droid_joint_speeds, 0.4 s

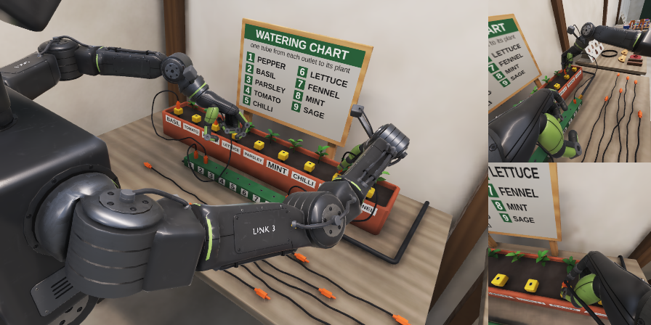R joints 69 25 -28 37 62 -66 13, 716 -282 163, 1 55 -83, 98 -15 -9, 3, tips 15 32 124, 16 56 126, 7 45 62, -10 43 56, -22 42 51. L joints 92 32 -89 96 96 -46 31, 496 -31 230, -25 -37 -90, -78 62 -4, 26, tips 16 -18 106, 16 -75 108, 6 -43 74, -10 -40 66, -21 -39 59. Torso joints 414. Base. Camera -97 -470 664, 70 45 -56, 58 -81 8

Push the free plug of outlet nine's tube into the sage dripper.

[0.03, -0.02, 0.00, -0.09, 0.01, 0.00, -0.04, 1.00, 0.000, 0.000, 0.000, 0.000, 0.000, 0.000, 0.000, 0.000, 0.000, 0.000, 0.000, 0.000, 0.000, 0.000, 0.000, 0.00, 0.00, 0.00, 0.00, 0.00, 0.00, 0.00, 0.73, 0.000, 0.000, 0.000, 0.000, 0.000, 0.000, 0.000, 0.000, 0.000, 0.000, 0.000, 0.000, 0.000, 0.000, 0.000, 0.000, 0.000, 0.000, 0.000]
